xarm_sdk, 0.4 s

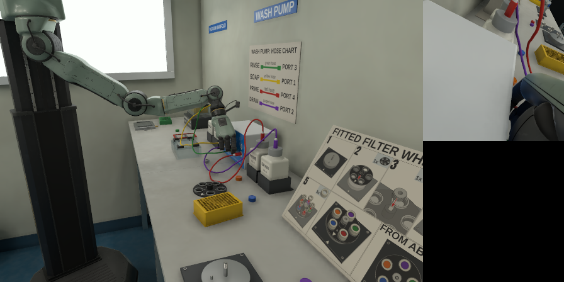R 543 572 50, -3 18 -98, 86 -50 -12, 2, tips 19 41 128, 25 70 132, 8 54 76, -13 52 67. Base. Camera 1403 -247 458, -74 61 -29, 64 77 -1
arm.set_servo_cartesian([542.6, 571.8, 50.4, -173.2, -7.9, 58.5])
arm.set_gripper_position(13)
arm.move_thumb(19.3, 41.4, 127.8)
arm.move_index(25.4, 70.1, 131.8)
arm.move_middle(8.4, 54.5, 75.7)
arm.move_ring(-13.4, 52.0, 67.5)
base.move(0.0, 0.0, 0.0)

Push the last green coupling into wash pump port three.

arm.set_servo_cartesian([542.7, 571.9, 49.4, -173.2, -7.8, 58.6])
arm.set_gripper_position(122)
arm.move_thumb(20.8, 31.4, 129.7)
arm.move_index(23.5, 79.2, 130.6)
arm.move_middle(8.4, 52.3, 84.6)
arm.move_ring(-13.4, 48.7, 75.3)
